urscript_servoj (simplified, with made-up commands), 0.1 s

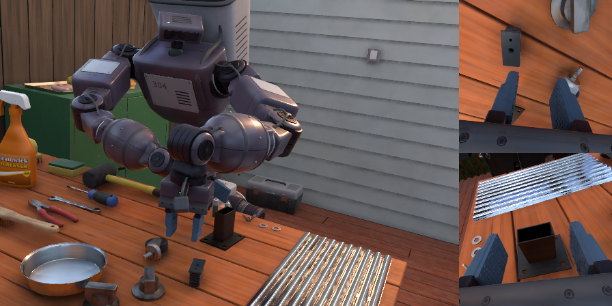R joints 102 1 -80 62 -137 6 29, 616 412 95, 15 95 -26, 99 -16 1, 76. L joints 78 64 -33 64 -110 96 28, 806 456 97, 0 -1 -100, 29 -96 1, 40. Torso joints 115. Camera 1469 878 474, -86 -44 -26, -48 87 9
right: servoj([1.7875, 0.0246, -1.3942, 1.0826, -2.3930, 0.1025, 0.4982])
right: rq_move(49)
left: servoj([1.3654, 1.1108, -0.5783, 1.1134, -1.9132, 1.6688, 0.4969])
left: rq_move(146)
set_torso([0.115])

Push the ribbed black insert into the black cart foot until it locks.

left: servoj([1.3835, 1.0929, -0.5886, 0.9837, -1.9300, 1.6288, 0.4643])
